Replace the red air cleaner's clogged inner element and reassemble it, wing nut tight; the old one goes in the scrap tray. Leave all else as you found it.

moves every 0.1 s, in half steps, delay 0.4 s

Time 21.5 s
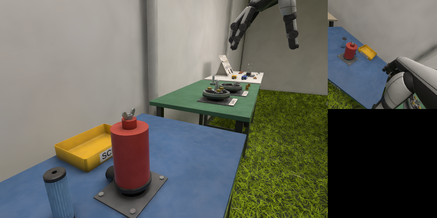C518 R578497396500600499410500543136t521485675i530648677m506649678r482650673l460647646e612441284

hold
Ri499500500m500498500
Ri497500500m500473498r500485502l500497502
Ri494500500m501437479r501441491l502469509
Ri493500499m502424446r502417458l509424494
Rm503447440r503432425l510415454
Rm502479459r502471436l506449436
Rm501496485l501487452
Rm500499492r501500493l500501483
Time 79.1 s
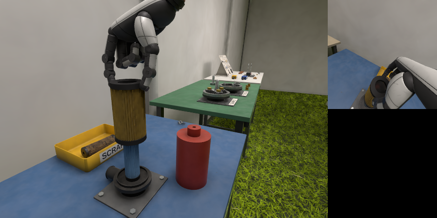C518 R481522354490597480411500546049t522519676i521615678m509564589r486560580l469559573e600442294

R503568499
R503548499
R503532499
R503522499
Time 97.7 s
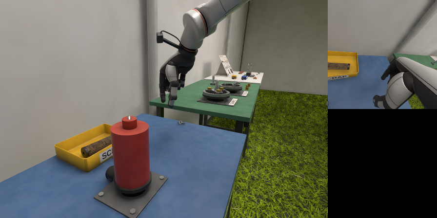C518 R507550420491599491474506596038t521525677i521607678m509561605r486557594l470555584e586452319

R531532582504536493500
R527526569506536494500
R521524551506536494500
R518524545506532494500
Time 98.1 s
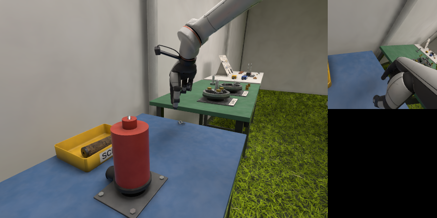C518 R515558441494600495501505600038t521525677i521607678m509561605r486557594l470555584e580461332

R516538544504526493500
R516560541503520495500
R512570532502514497500
R506560517501510498500
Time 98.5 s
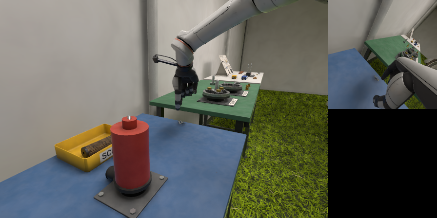C518 R521564455497600498528503596038t521525677i521607678m509561605r486557594l470555584e574472341

R501536505503506499500
R501518498
R500508496
hold
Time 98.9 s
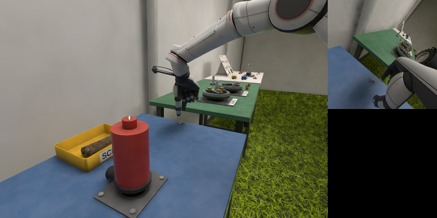C518 R525577464500600499541501591038t521525677i521607678m509561605r486557594l470555584e570484349

hold
hold
hold
hold
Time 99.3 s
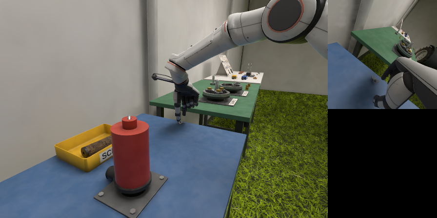C518 R525581464500600500543500590038t521525677i521607678m509561605r486557594l470555584e569485349

hold
R499496497
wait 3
R494508499
R487518502
R485522503
R487518502
R493514500
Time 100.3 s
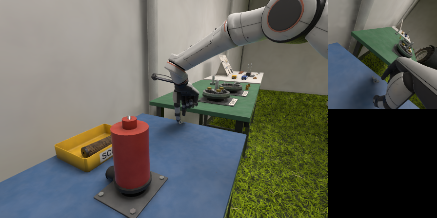C518 R524581464500600500543500590038t521525677i521607678m509561605r486557594l470555584e569486350

R498512499
R501508498
R501506498
R501504498
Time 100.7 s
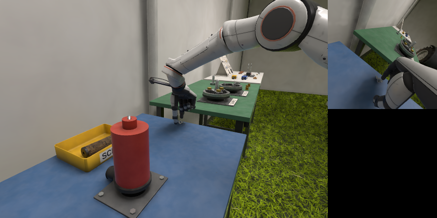C518 R521586465500600500543500590038t521525677i521607678m509561605r486557594l470555584e567491351

hold
R498500492
R495502488
R495504488
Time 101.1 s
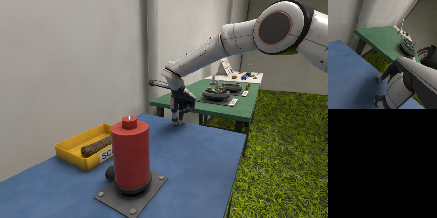C518 R521588465500600500543500590037t521525677i521607678m509561605r486557594l470555584e567491351

R496504486
R496504486
R496504486i500501500
R495504485
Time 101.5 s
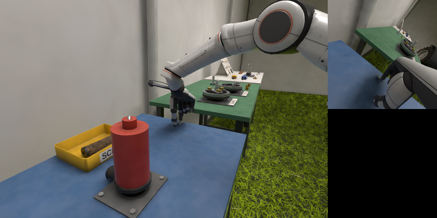C518 R520588464500600500543500590037t521525677i521607678m509561605r486557594l470555584e566491351

R496506484
R496506484i500499500
R495506485
R495504485
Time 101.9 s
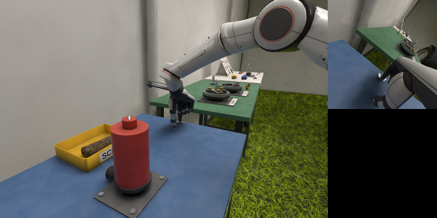C518 R519589462500600501543499590038t521525677i521608678m509562606r486557594l470555584e566489349

R496502486
R497496489i500501500
R494488490
R494478490
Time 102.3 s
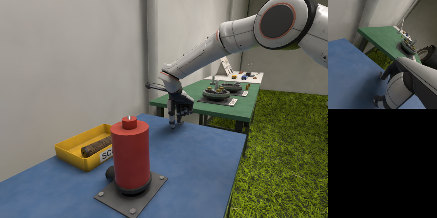C518 R517590459500600500543500590037t521525677i521606678m509562606r486557594l470555584e565488348

R497470489t500503500i500497500
R501466494t500509500i500491500
R503466502t500512500i500488500
R513478514500504500500t500511500i500488500
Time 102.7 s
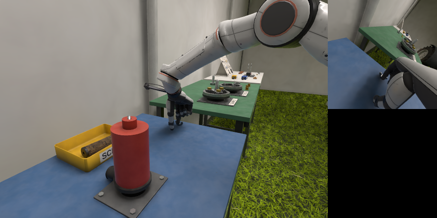C518 R516589457500600500543500590038t521525677i521607678m509562606r486557594l470555584e565487347

R526496524500506500500t500510500i500489500
R531506530500506500500t500501499i500497499
R533504531500508500500t501509498i501490497m500500497r500500497l501500498
R531502530500508500500t500503500i500498500m500501500r499500500l501500500
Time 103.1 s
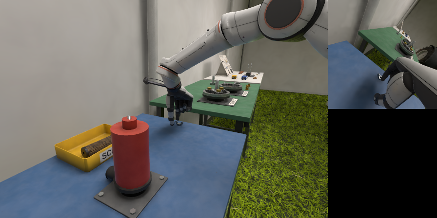C518 R516582457500600500543500590023t521535677i522597678m509561605r486557594l470555584e566485347

R527502525t500501501m500500501r500500501l500500501
R520500518502504501500t499497501i499504501
R509500508t500508498i501492498m500500498r500500498l500500499
R503498502t500502500i500499500m499500500r499500500l501500500
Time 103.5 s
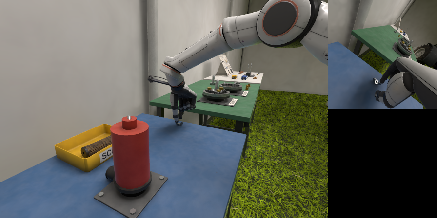C518 R523584463500600499548501588009t522544675i522586676m509562604r486557592l470555583e567489351

R503496499t500505499i500496499m500500499r500500499l501500499
Rt500497501i499504501m500500501r500500501l500500501
Rl500500501
R501500498
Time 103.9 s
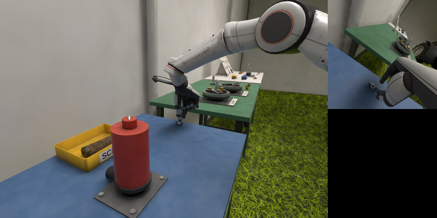C518 R526584467500600500550501587005t522547675i523585677m509562604r486557593l470555584e568491352

R501516498500502500500
R502532501500504500500t500502500i500499500
R502536501t500501500
R501528498t500506499i500495499m500500498r500500498l501500498
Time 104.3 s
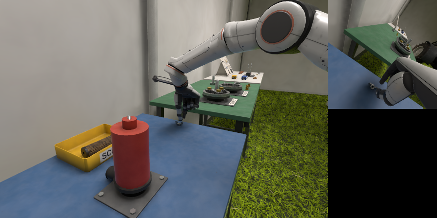C518 R526584467500600500550500587008t522546676i522587678m509562605r486557593l470555585e568491352

R502514497t499502500i500497500m500500501r500500501l501500500
Rt500504499i500497499m500500499r500500499l500500499
Rt500499501i500501501m500500501r500500501l500500501
Rt500501500i500499500
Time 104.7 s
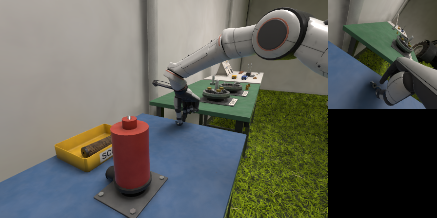C518 R527591468500600500552500586006t522547676i522587678m509562605r486557594l470555585e567495354

Rt501505499i501495499m500500498r500501498l501501498
Rt500503500i500497500m500500501r500500501l501500500
Rt500502501i500498501r500500501l500500501
Rt500501501i500499501
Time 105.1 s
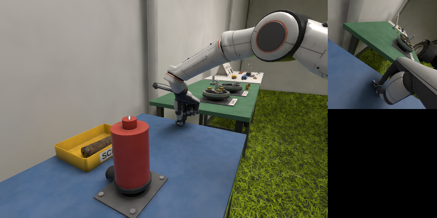C518 R527592468500600500552500586002t521550676i522584678m509562605r486557593l470555584e567495354

Rt500503500i501496500
Rt500505500i501495500
Ri500495500
Rt500502499i500498499m500500499
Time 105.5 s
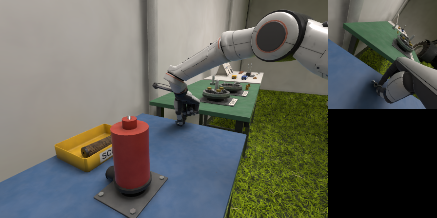C518 R527592468500600500552500586000t522553677i523581678m509562606r486557594l470555585e567495354

Rt500507497i501492497m500500497r500500497l501500497
Rt501513495i502488495m500499495r500500496l501501496
Rt501514495i502487495m500500495r500500496
Ri502486495m500500495r500500496l501501496
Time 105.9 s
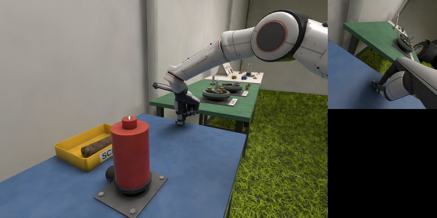C518 R527592468500600500552500586000t522555677i523578679m509562606r486557594l469556585e567495354

Rm500500495r500500496
Rm500500496r500501496l501501497
Rm500500496r500501496l500501497
Rm500500496r500501496l500501497
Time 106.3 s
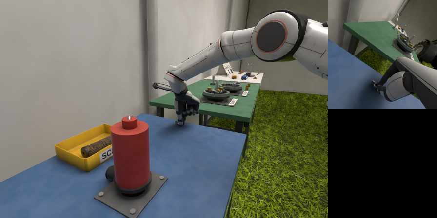C518 R527592468500600500552500586000t521557676i523576678m509562600r486557590l470556581e567495354

R501494498m500500496r500501496l500501497
R501474498500498500500m500501496r499501496l500501497
R499452497500494500500
R496440486500486500500m500502498r499502498l500501498
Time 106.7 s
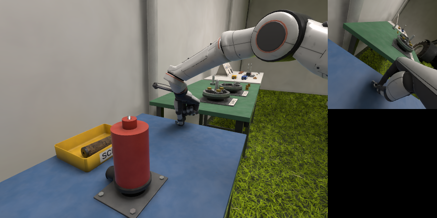C518 R527592468500600500552500586000t521557676i523576678m509562595r486558585l470558576e567495354

R489438471500478500500
R480440447500472500500
R472444429500466500500
R467448417500464500500
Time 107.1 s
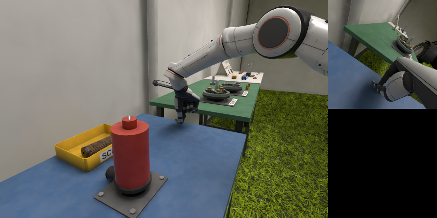C518 R526586467500600500549500587000t521557676i523576678m509563590r486559580l469559573e569489352

R467448417500464500500
R468448419498464499500
R468448419497464501500
R468448419497464501500
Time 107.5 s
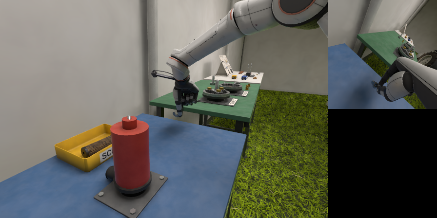C518 R521574455500600500528500596000t521557676i523576678m509564590r485560580l469560572e573472340

R467446417497462501500
R470448420497464501500
R469450422497464501500
R469450422497464501500
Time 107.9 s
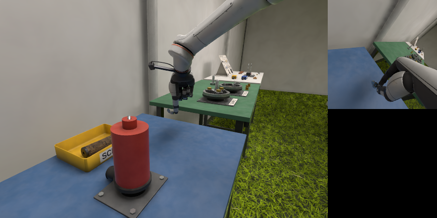C518 R514563438501600501501499600000t521557676i523576678m509564590r485560580l469560572e579459327

R468448419497464501500
R468446419497464501500
R468448419497464501500
R467450421497464501500
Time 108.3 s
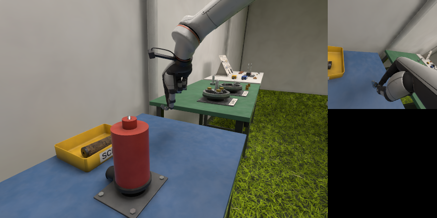C518 R507552421501600501473499596000t521557676i523576678m509564590r485560580l469560572e585451315

R469450425497464501500
R477462440497462501500
R481470452497464501500
R479474449496470502500
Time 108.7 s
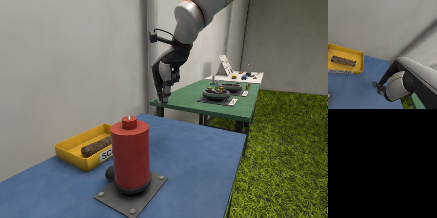C518 R500542403501600501448499586000t521557676i523576678m509564590r485560580l469560572e591446306

R472472433496474502500
R465474416497478501500
R463480407497482501500t502513496m500500499r500501499
R462488402497482501500
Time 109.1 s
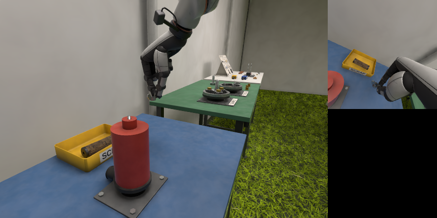C518 R495534391501600501427500569000t521557676i523576678m509564590r485560580l469560572e595444301

R464494410497482501500
R472498429497482501500
R480502454497486501500
R490514473
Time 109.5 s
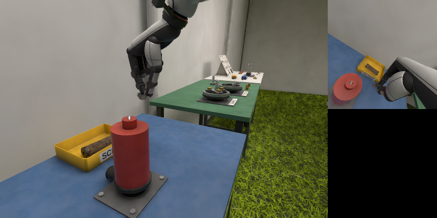C518 R487529372500600501417500556000t521556676i523576678m509564589r486561579l469560572e598443295

R495522485
R499518495
R501508498
hold
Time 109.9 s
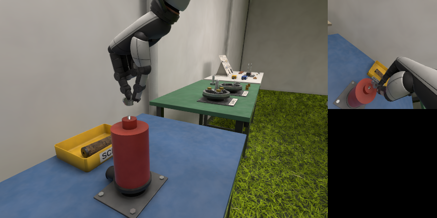C518 R481530358500600501411500546000t522556676i523576678m509564589r486561579l469560572e598442294

hold
hold
hold
hold
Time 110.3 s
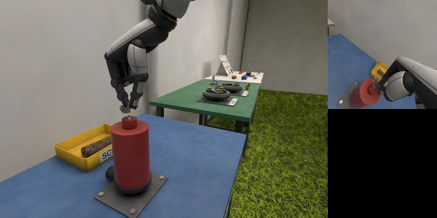C518 R481533357500600500411500546000t522556676i523576678m509564589r486561579l469560572e598442294

R503500502
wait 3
R506500501502498504500
R508504502502498508500
R510504503502500508500
